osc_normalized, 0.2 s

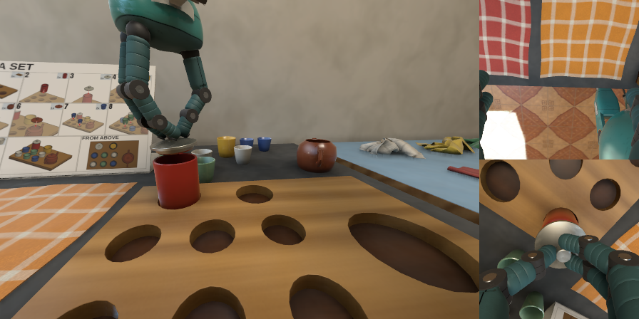R 401 52 927, 0 1 -100, -65 76 0, 3, tips 0 -10 145, 12 8 146, -12 12 147. L 300 367 1068, 0 0 -100, 0 -100 0, 126, tips 0 75 145, 12 -74 147, -12 -74 147. Base. Head -6 17. Camera 187 -9 946, 95 -10 -29, -10 -100 0

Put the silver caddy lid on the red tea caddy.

[0.001, 0.006, -0.023, 0.000, 0.000, 0.000, 1.00, 0.000, 0.000, 0.000, 0.000, 0.000, 0.000, 0.000, 0.000, 0.000, 0.000, 0.000, 0.000, 0.000, 0.000, 0.000, -1.00, 0.000, 0.000, 0.000, 0.000, 0.000, 0.000, 0.000, 0.000, 0.000, 0.000, 0.000, 0.000, 0.000, 0.000]
